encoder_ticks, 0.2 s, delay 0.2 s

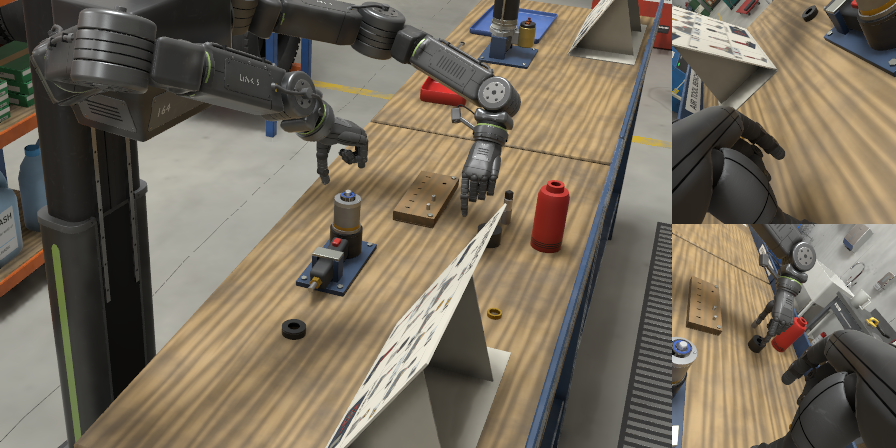R joints 121 37 -125 123 81 -20 33, 436 -1 250, 3 17 -98, 46 87 17, 38, tips 12 5 104, 13 73 106, 6 36 62, -8 34 55, -18 33 50. L joints 68 52 -80 67 118 -67 -79, 551 295 92, -1 -1 -100, -14 99 0, 39, tips 12 -4 105, 12 -75 105, 6 -36 62, -8 -34 55, -18 -33 50. Torso joints 789. Base. Camera 1070 -1224 920, -41 77 -49, 87 48 4
3420,2465,625,3449,2965,1824,2418,38,12,5,104,13,73,106,6,36,62,-8,34,55,-18,33,50,2818,2645,1143,2813,3389,1284,1152,39,12,-4,105,12,-75,105,6,-36,62,-8,-34,55,-18,-33,50,789,0,0,2048

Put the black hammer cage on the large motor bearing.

3420,2465,625,3451,2964,1824,2420,38,12,5,105,13,74,106,6,36,62,-8,34,55,-17,33,49,2808,2523,1169,2523,3404,1220,1004,40,12,-4,105,12,-75,105,6,-36,62,-9,-34,54,-18,-33,49,789,0,0,2048
